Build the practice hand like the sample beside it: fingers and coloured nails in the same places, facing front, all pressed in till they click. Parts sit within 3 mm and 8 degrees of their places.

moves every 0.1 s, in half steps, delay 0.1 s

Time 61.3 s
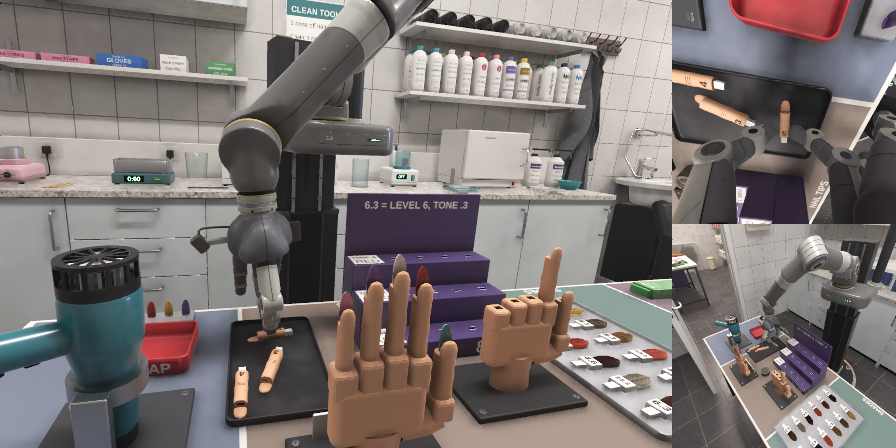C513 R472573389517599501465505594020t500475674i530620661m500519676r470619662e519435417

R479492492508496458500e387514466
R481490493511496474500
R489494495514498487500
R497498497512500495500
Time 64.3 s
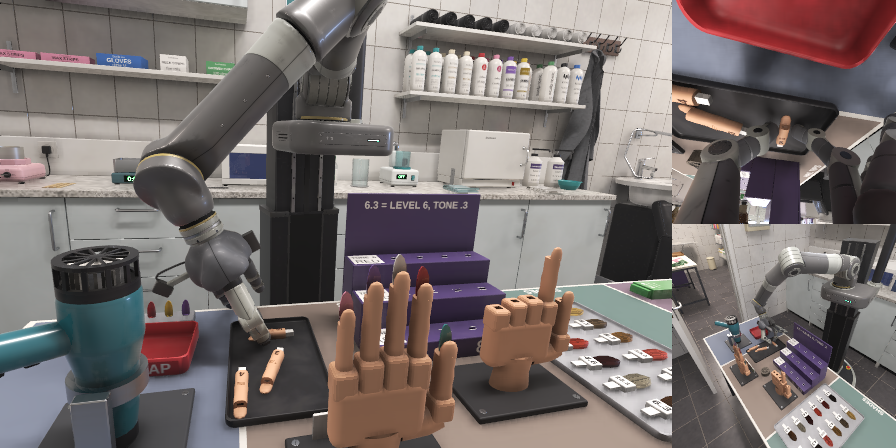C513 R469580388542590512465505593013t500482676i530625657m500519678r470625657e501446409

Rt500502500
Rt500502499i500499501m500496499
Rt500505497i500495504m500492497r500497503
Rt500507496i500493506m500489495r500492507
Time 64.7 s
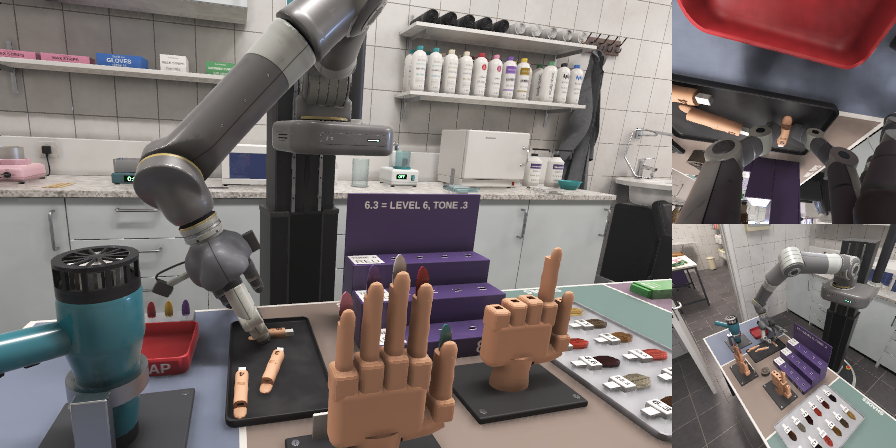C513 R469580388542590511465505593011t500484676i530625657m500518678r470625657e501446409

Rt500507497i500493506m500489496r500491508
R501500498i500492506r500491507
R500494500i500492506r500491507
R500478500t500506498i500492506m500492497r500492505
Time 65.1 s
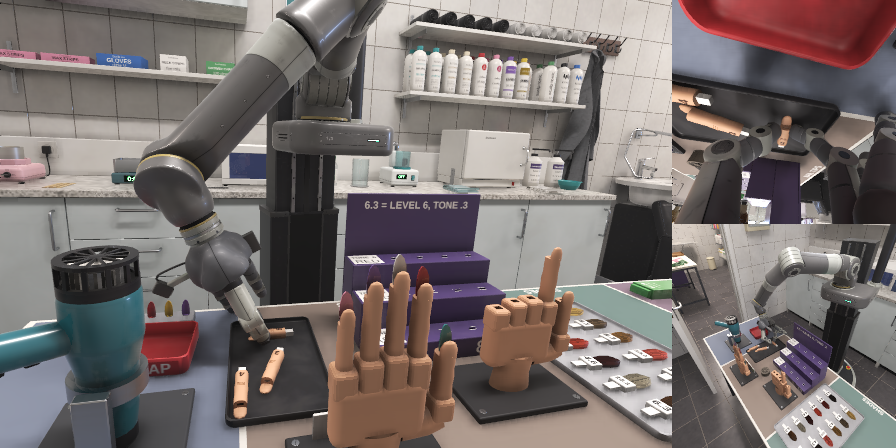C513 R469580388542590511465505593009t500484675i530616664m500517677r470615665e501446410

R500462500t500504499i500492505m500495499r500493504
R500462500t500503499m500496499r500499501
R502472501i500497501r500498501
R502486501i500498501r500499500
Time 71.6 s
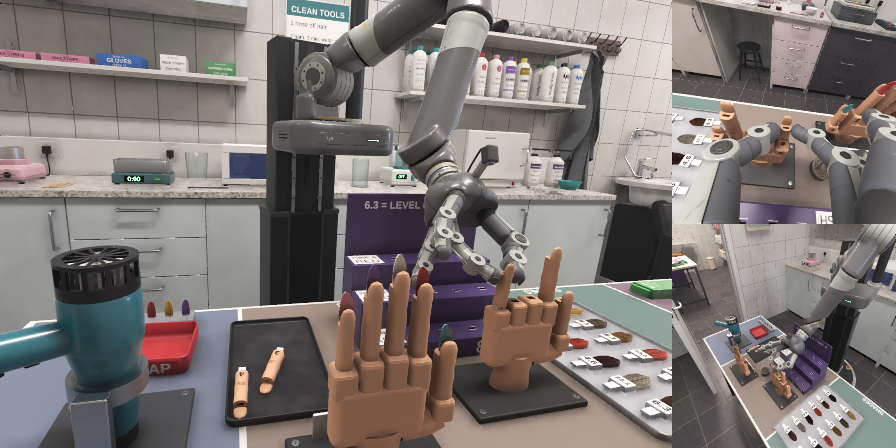C513 R554542364521551417405492471016t500481676i530607670m500521678r470612668e561417460

Rt500492500i500511493m500504500r500510492
Ri500512492
Ri500510492r500509493
R499498502
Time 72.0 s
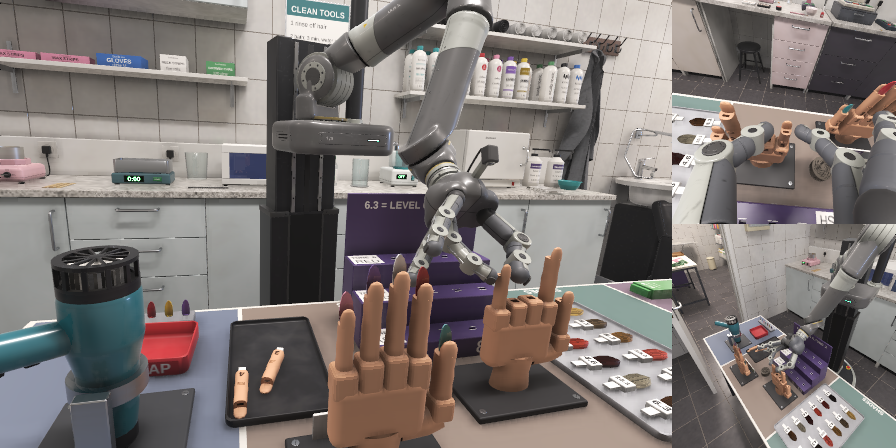C513 R554542364521551417405492471028t500474676i530619661m500525678r470621661e561417460

R498492506i500505496r500504496e500494508
R497482512502500501500e494480513
R491474518512500501500e473452513
R484474518524496505500e450430509
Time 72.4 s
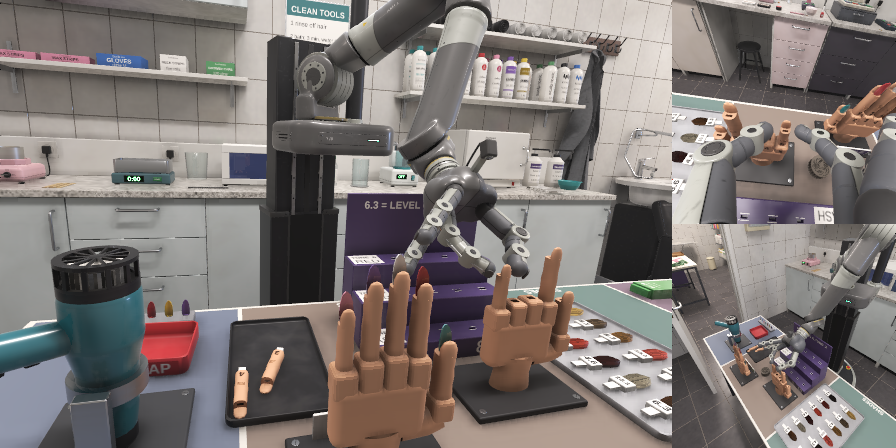C513 R553538367521554419405492470028t500473676i530625657m500525678r470624657e558412462

R477486514526484510500e430434484
R471498508524472511500e418448460
R466504503519462514500
R462508502514456518500
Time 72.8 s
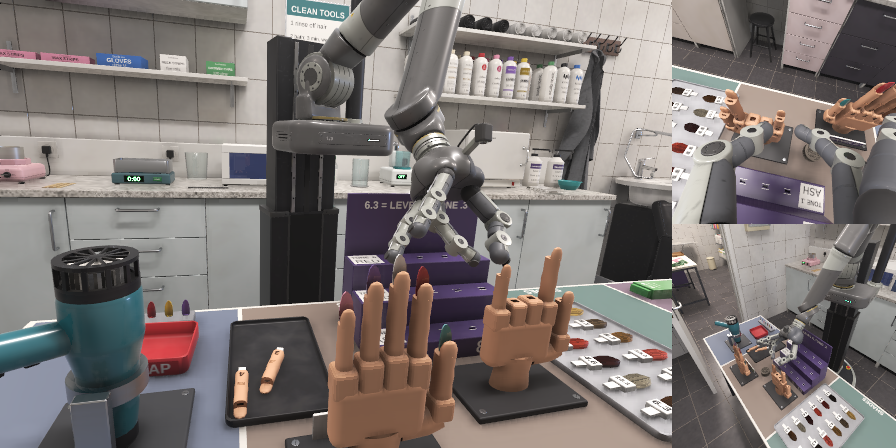C513 R548537369529569434413491452028t500473676i530624657m500525678r470625657e543401456

R455512504509450526500
R449518504503446534500e469502470
R446520501496444543500e502514484
R446524501491446547500e527524493
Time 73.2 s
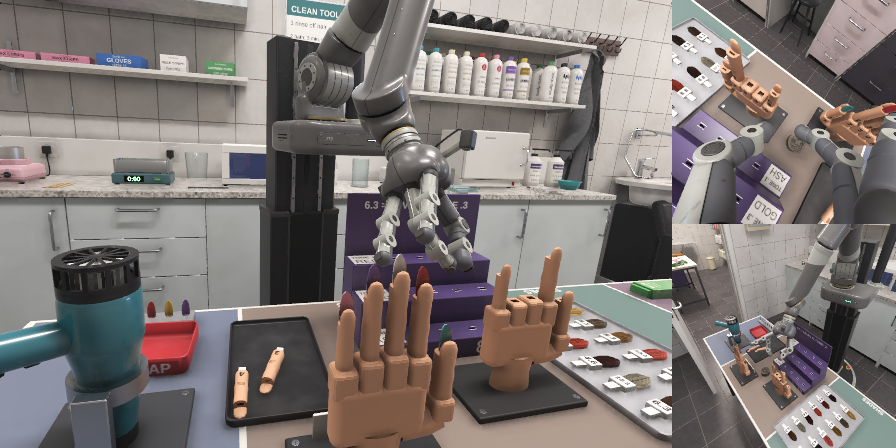C513 R537541370534578448443473422028t500473676i530624657m500525678r470625657e536401450

R446526501486450550500e545534502
R444526499481454551500e560546509
R443526496478454548500e565560504
R443530496477452543500e562574495
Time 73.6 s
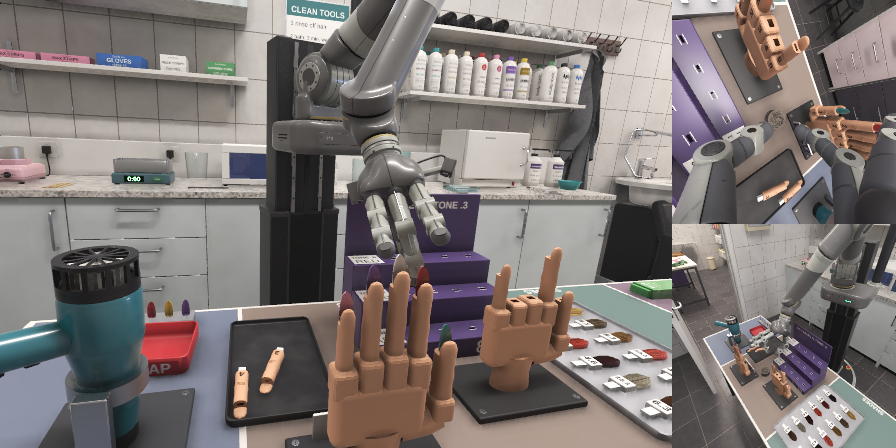C513 R524547370523582448491448415028t500473676i530624657m500525678r470625657e548411450

R440532493480450542500e551584483
R436532490482448543500e541584478
R437532488487446544500e532586476
R435532486493444546500e527588477
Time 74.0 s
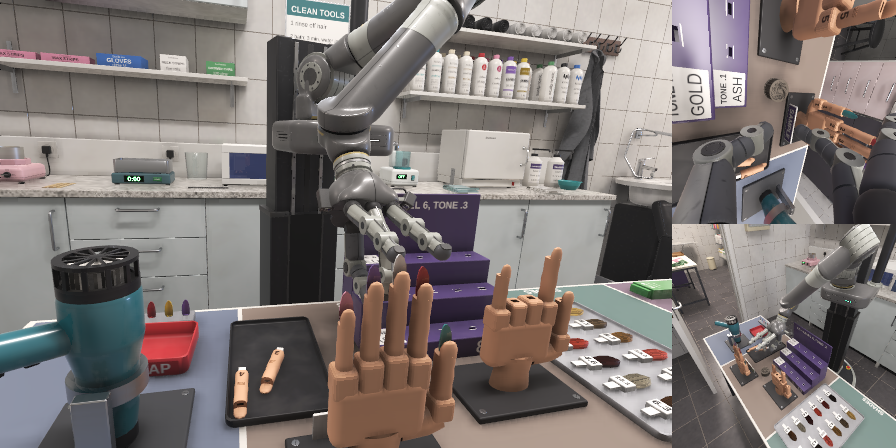C513 R510554368518582446542444429028t500473676i530624657m500525678r470625657e557429445

R436532482500444546500e519586476
R435532480504446545500e511586476
R436532478510444544500e501582473
R438530476517444542500e492576471
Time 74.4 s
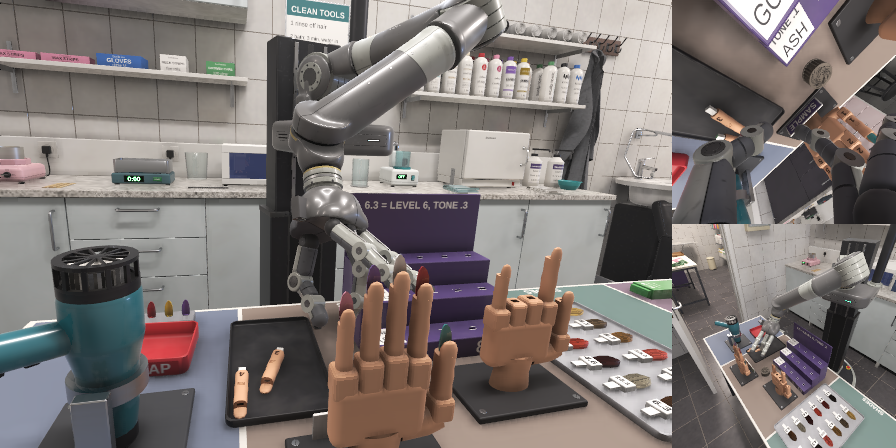C513 R496561364511589455584468457028t500473676i530624657m500525678r470625657e560448440

R441528473523444538500e481572465
R442526471526442532500e472572461
R443524467532442528500
R447524466535444522500
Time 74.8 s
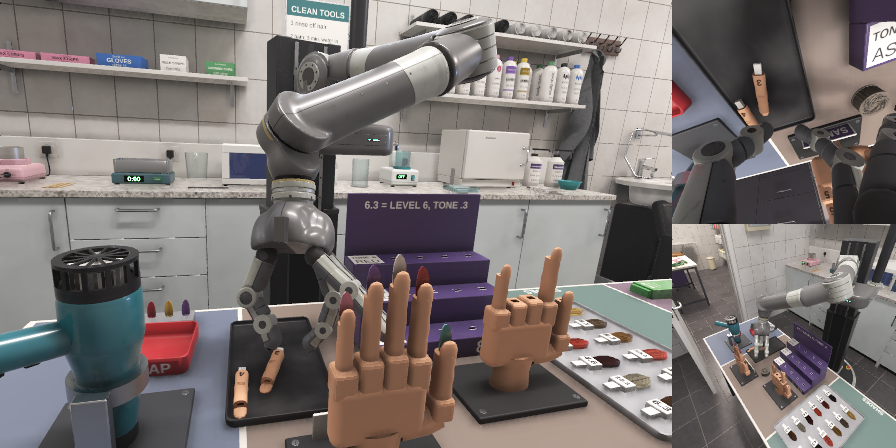C513 R483568358502597478600497496028t500473676i530624657m500525678r470625657e553463430

R450520465536456512500
R456514465536472506500
R468508472529488502500
R482504482516498501500
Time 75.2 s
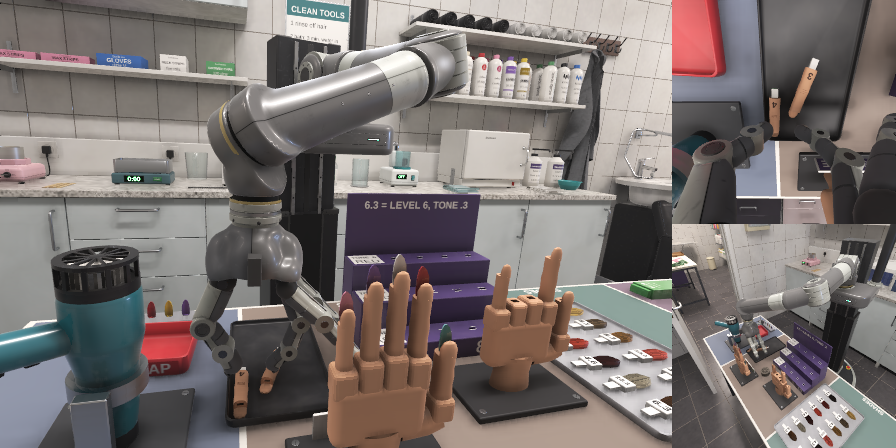C513 R473571352499600504598500521028t500473676i530624657m500525678r470625657e536469419

R494500492506502500500
hold
hold
hold
hold
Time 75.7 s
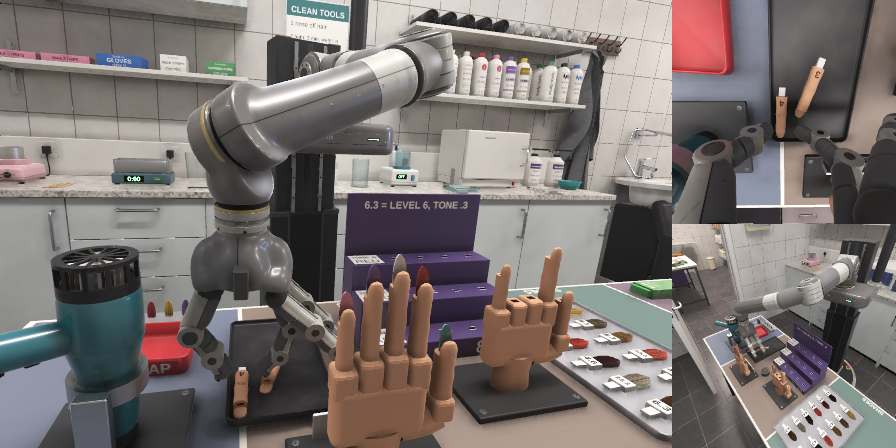C513 R472571351499600507598500520028t500473676i530624657m500525678r470625657e533470417

R502506501
R502514501
R502522501e501518502
R502524501e501524502
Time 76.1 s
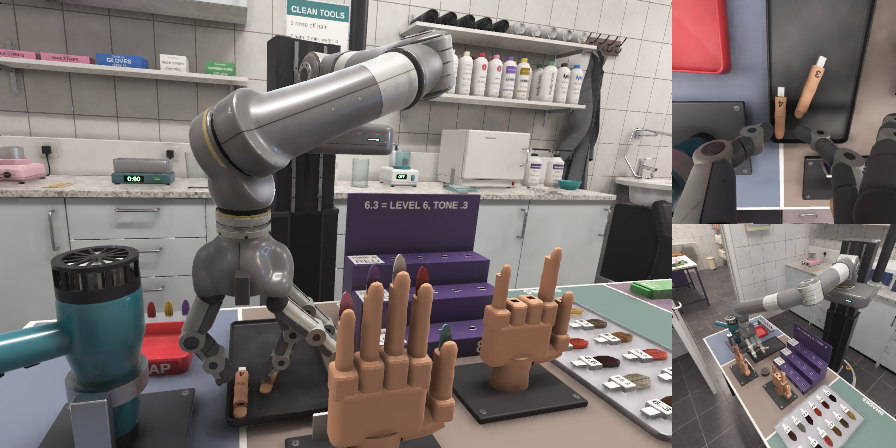C513 R472574351499600507598500520028t500473676i530624657m500525678r470625657e533472417

R506520502e503516503
R508514502
R512508503
R515504504
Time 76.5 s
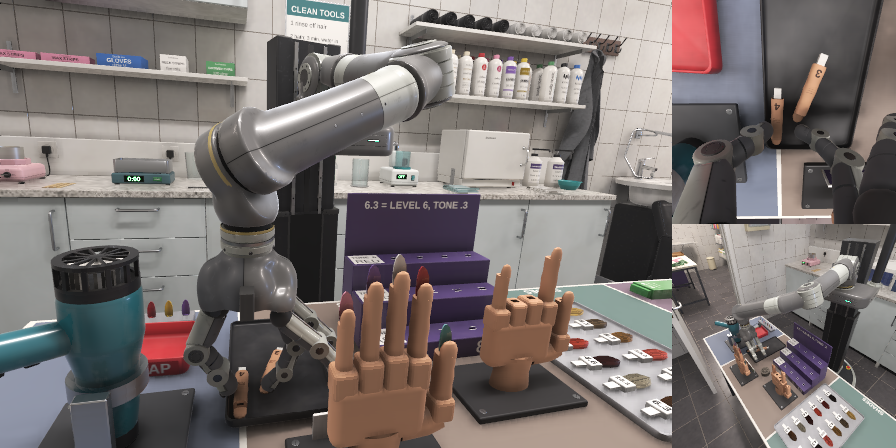C513 R474578351499600507598500520028t500473676i530624657m500525678r470625657e534474418

R516506502
R514512502
R514512502
R516508502
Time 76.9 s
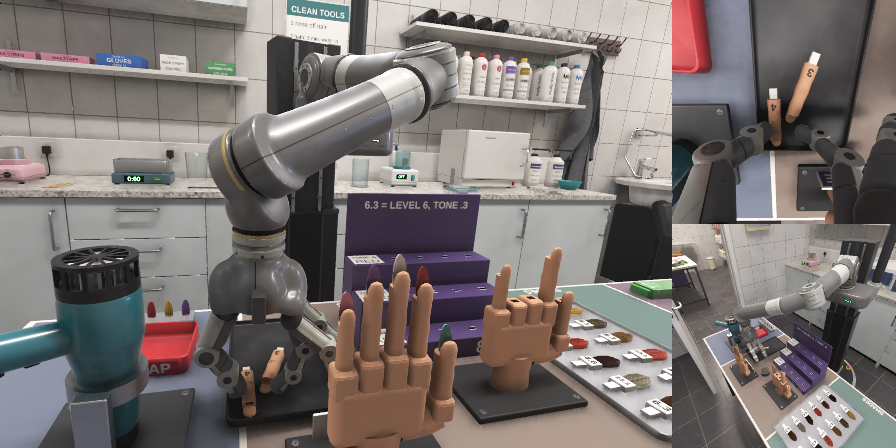C513 R476578352499600507598500519028t500473676i530624657m500525678r470625657e535474419

R512500495t500499500
R502488486
R495480482
R494476484
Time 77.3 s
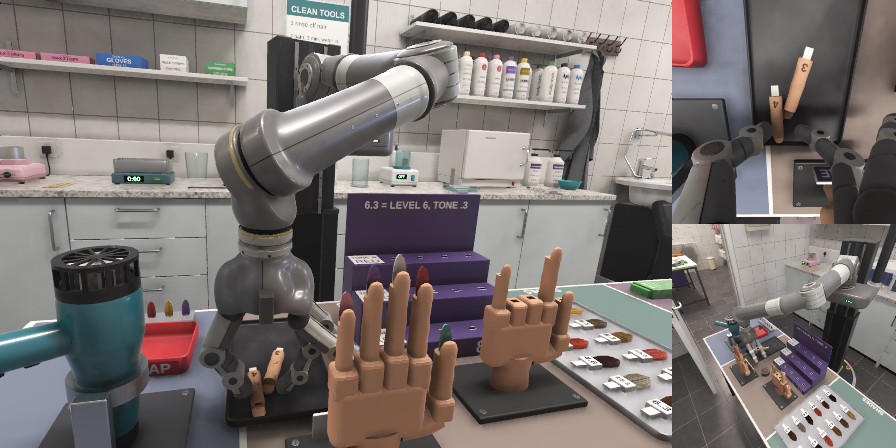C513 R478576349499600507598500520029t500472676i530624657m500525678r470625657e535473418

R497482489
R500490492
R499496496
hold
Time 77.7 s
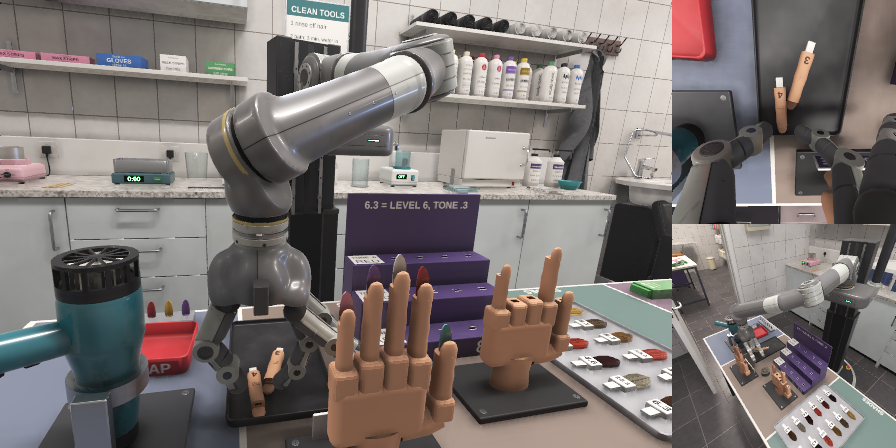C513 R477574347499600507598500520029t500472676i530624657m500525678r470625657e533472418

hold
hold
R500506500500492500500
R501514498500484500500
R502524499500486500500
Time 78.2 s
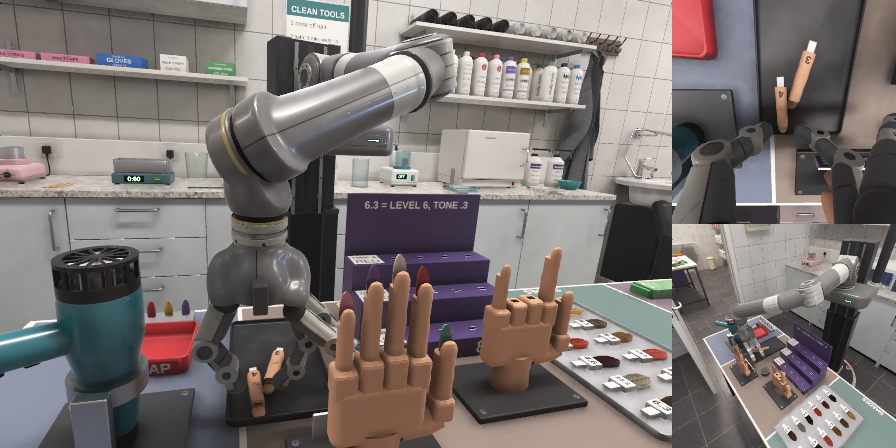C513 R477574347499600507597500524029t500472676i530624657m500525678r470625657e533473418

R502530499500492500500
R500526500
R500516500
hold
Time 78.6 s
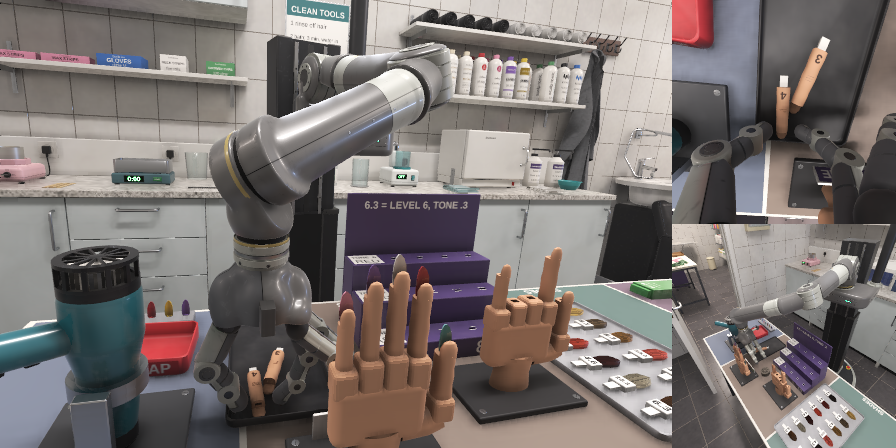C513 R477580347498600507596500529029t500472676i530624657m500525678r470625657e532476417

hold
R500502500t500500501
hold
Rt500503500m500496500
Rt500505500m500495500
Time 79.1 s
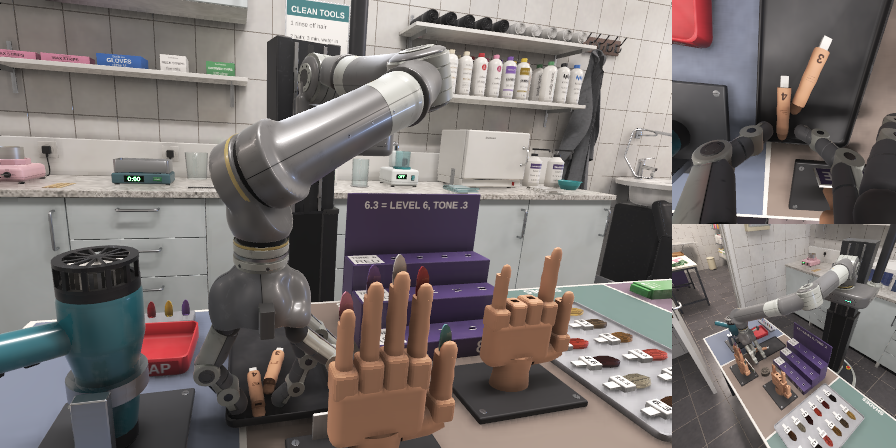C513 R477580347498600507596500529028t500473676i530624657m500524678r470625657e532476417

Rm500495500
Rt500505500m500495500
Rt500505500m500495500
Rt500505500m500495500
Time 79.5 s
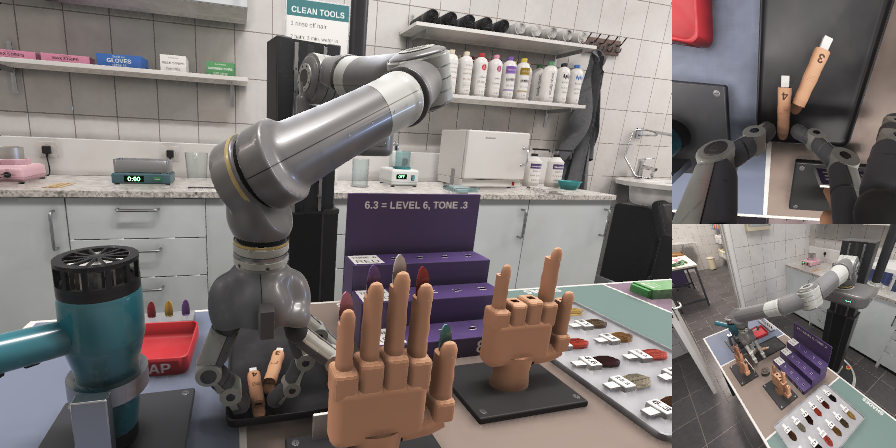C513 R477580347498600507596500529017t500477676i530624657m500518678r470625657e532476417

Rt500505500m500495500
Rt500505500m500495500
Rt500501500m500497499
Rt500504498i500498502m500493497r500496503
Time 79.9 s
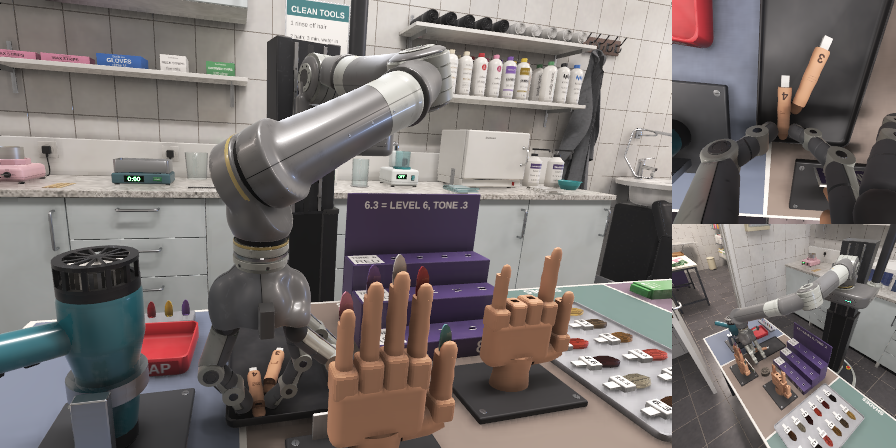C513 R477580347498600507596500529012t500480676i530624657m500515679r470625657e533476417

R502504501500500500500t500506497i500494505m500489495r500493506
Rt500507497i500491508m500489495r500493506
R502502501t500508497i500491507m500488495r500492506
R500500500i500492506m500489496r500492506
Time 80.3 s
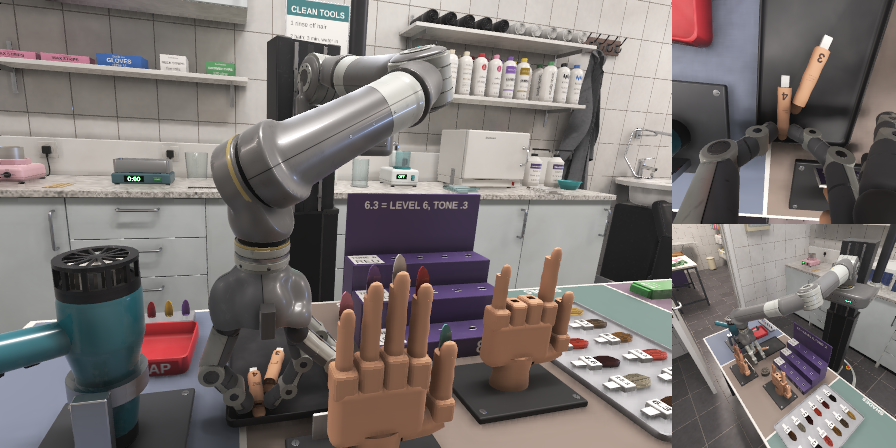C513 R477580347498600506596500529010t500480675i530617664m500514678r470617663e533476418

R500494500i500492506r500492506
R502476501i500492505r500492505
R500460500i500492505r500492505e508482502
R499462502i500496502r500492505
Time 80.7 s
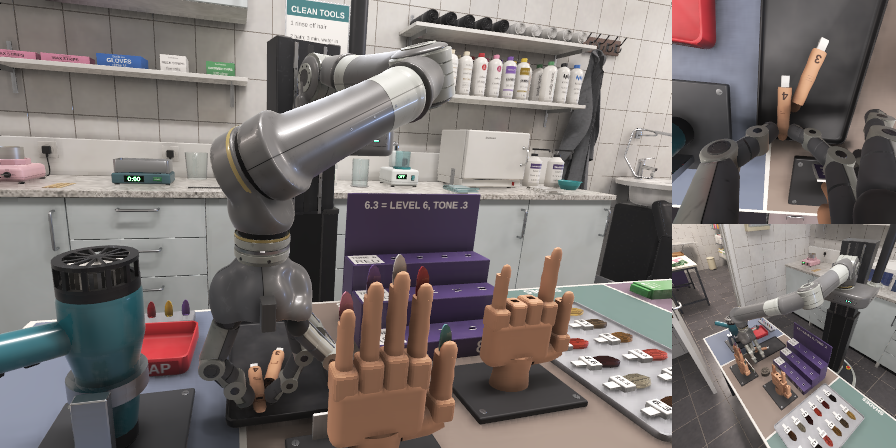C513 R478575347498600506596500529010t500481675i530607671m500514678r470607670e534474418

R499472502i500495503r500492505
R500484500i500495503r500492504
hold
Ri500497502r500495502
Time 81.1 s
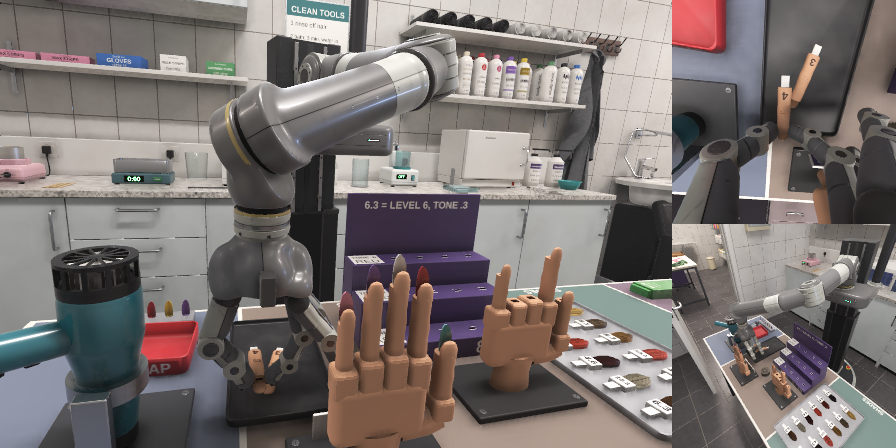C513 R478572347498600507596500529010t500481675i530601674m500514678r470598675e535471418

hold
hold
R499500502500508500500i500501499r500498501
R498500506500522500500
R497500518500540500500
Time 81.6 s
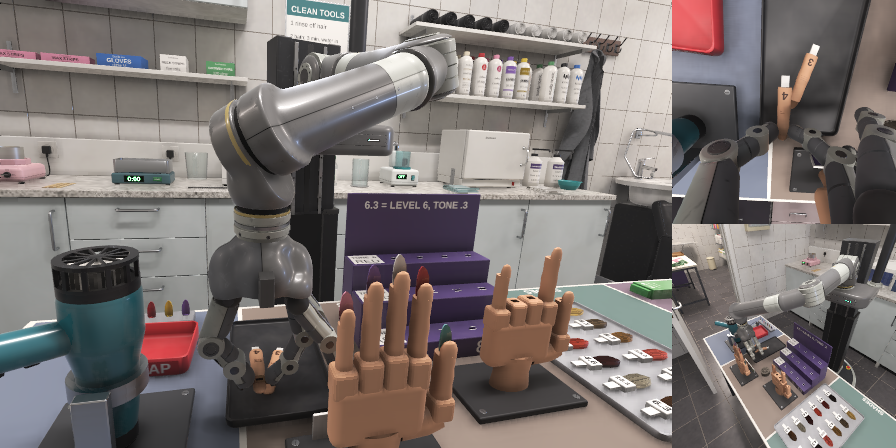C513 R477572348498600507598500521010t500481675i530601674m500514678r470595676e534471418

R497500532500556500500i500498501
R496500545500566500500
R492500552500570500500e518480509
R488500559500572500500e520482512
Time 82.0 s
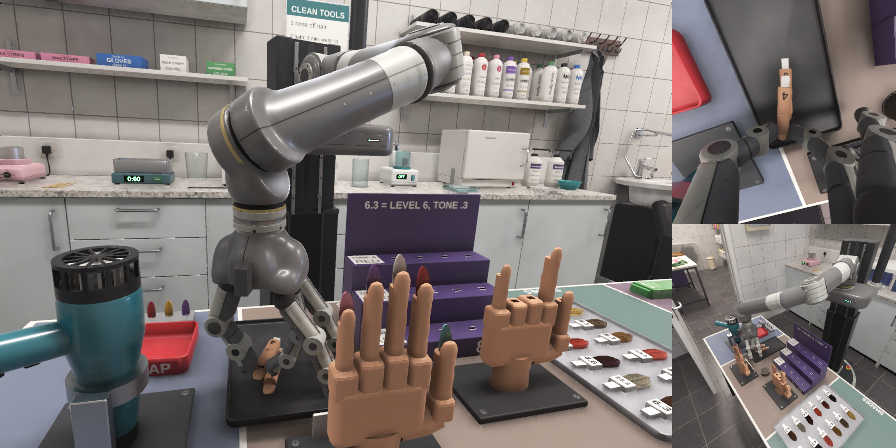C513 R476572357502600506596500473010t500481675i530599675m500514678r470595676e538466420

R486502563500572500500e518478511
R484502564502572501500e510476507
R482502564502572501500e509476507
R480504563500572500500e509478507
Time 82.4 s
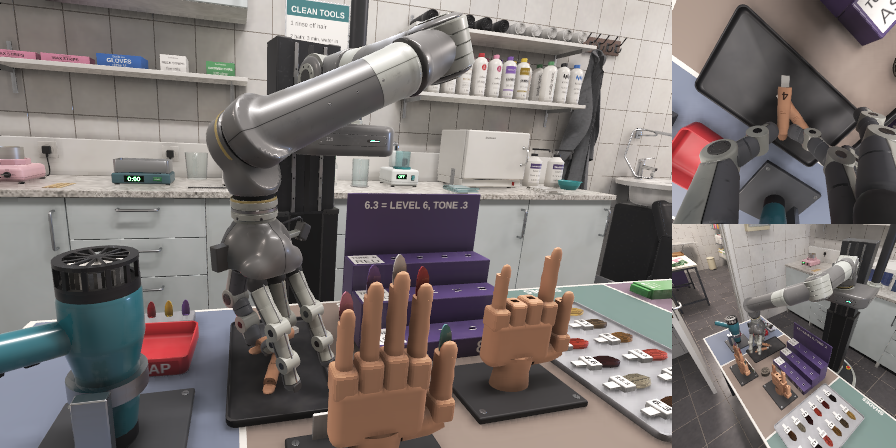C513 R473572371504600504567500426010t500481675i530599675m500514678r470595676e541461422

R478504562500572500500e501480502
R479504559502572501500e499476502
R478506554502572501500e492476498
R481510545502570501500e489486495
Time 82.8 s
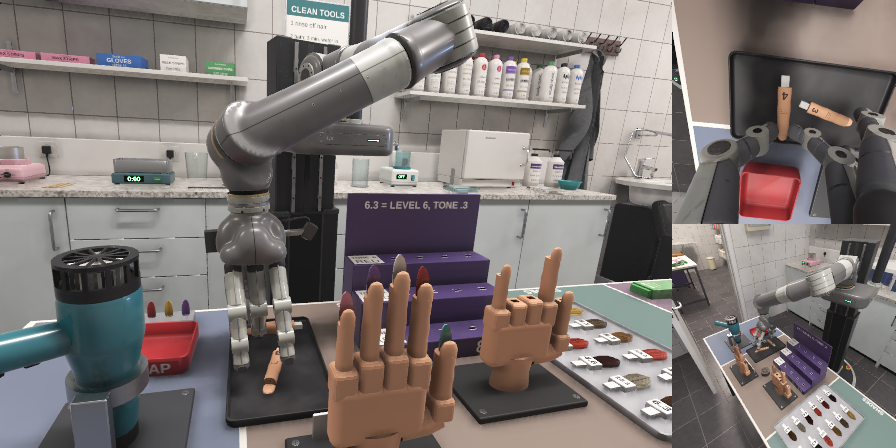C513 R468573384506600501516500401010t500481675i530599675m500514678r470595676e541456422

R485514531500564500500e491492495
R492524514500538500500
R498530506
R500522500
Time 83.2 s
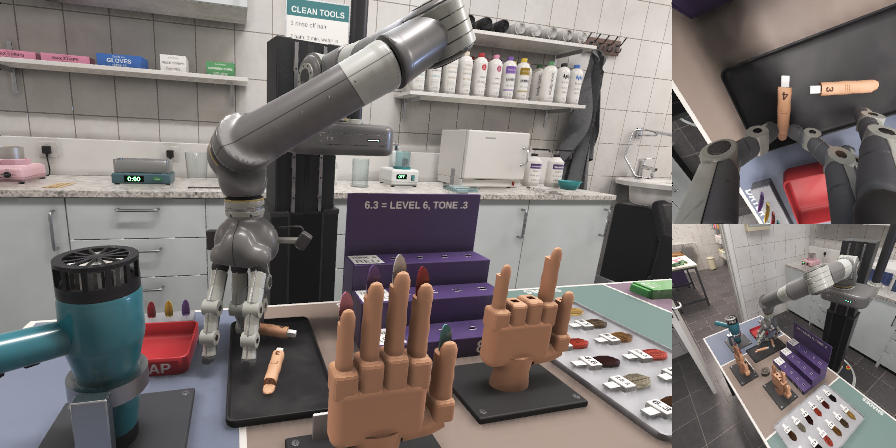C513 R466578388506600499486500401010t500481675i530599675m500514678r470595676e539457421

R500512500500500500500
hold
hold
hold
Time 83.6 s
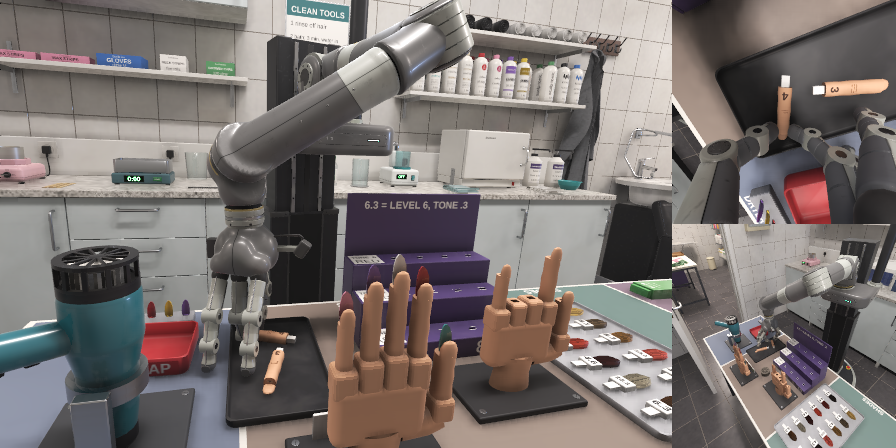C513 R466580388506600499486500401010t500481675i530599675m500514678r470595676e539457421

Rt500504499m500494498
Rt500500499m500499500
Rt500498500m500501500
Rt500497500m500503500
Rt500496500m500504500
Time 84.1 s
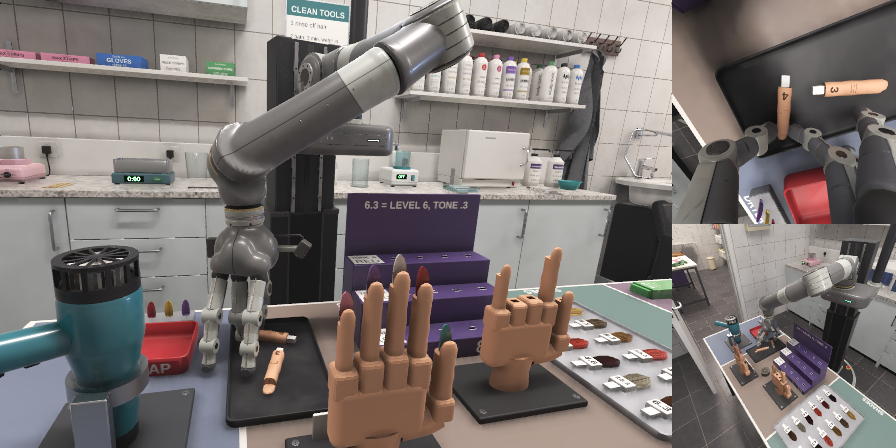C513 R466580388506600499486500401014t500479675i530599675m500516678r470595676e539457421

Rt500493500i500507496m500510500r500509496
Rt500495500i500515491m500508500r500519490
Ri500516490r500520489
Ri500514490r500515490
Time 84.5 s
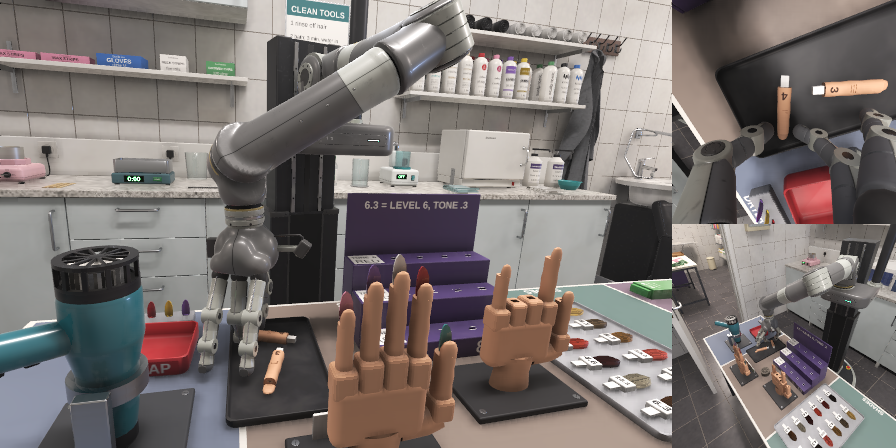C513 R466580388506600499486500401027t500473675i530611668m500524678r470611668e539457421

Ri500510492r500508494
R500496500i500510492r500505496
R500488500r500505496
R500468500495498503500r500505496
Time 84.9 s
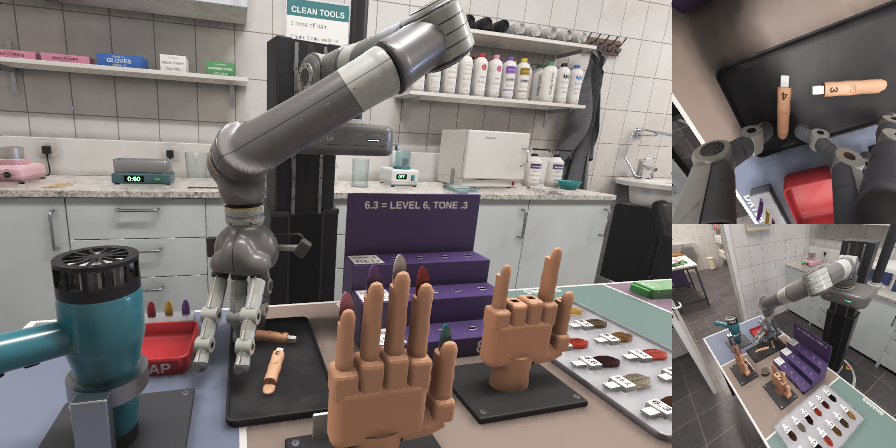C513 R466579388506600499486500401028t500473675i530623658m500525678r470619662e539457421

R501442502488494505500r500505495e532464526
R503438505476488512500r500505495e555468542
R505456505464482523500r500505496e575492559
R505474505458480530500r500503497e585518568
